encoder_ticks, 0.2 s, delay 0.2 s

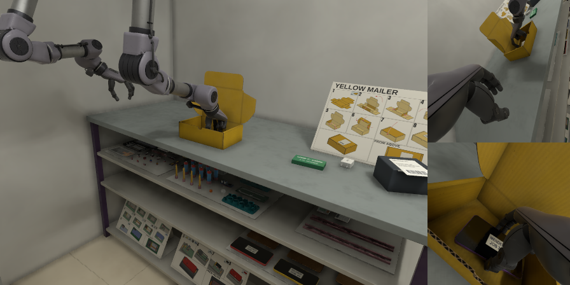R joints -14 -3 88 0 -38 -5, 381 -241 18, 0 0 -100, 100 6 0, 70, tips 15 1 125, 24 86 126, 5 86 125, -12 43 56, -28 40 51. L joints -35 -2 129 33 -59 -62, 281 179 151, 24 -1 -97, -63 75 -17, 40, tips 15 -20 124, 23 -74 125, 5 -75 126, -13 -75 122, -34 -75 109. Torso joints 647. Base. Camera -638 -786 406, 83 44 -34, 48 -88 3
1893,2009,3049,2045,1621,1990,70,15,1,125,24,86,126,5,86,125,-12,43,56,-28,40,51,1649,2030,3515,2418,1381,1340,40,15,-20,124,23,-74,125,5,-75,126,-13,-75,122,-34,-75,109,647,0,0,2048

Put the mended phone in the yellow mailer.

1894,2009,3050,2045,1619,1991,86,15,-7,124,25,96,126,5,98,125,-12,41,60,-28,39,55,1649,2029,3515,2418,1381,1339,40,15,-20,124,22,-74,125,5,-75,126,-13,-74,122,-34,-75,109,647,0,0,2048
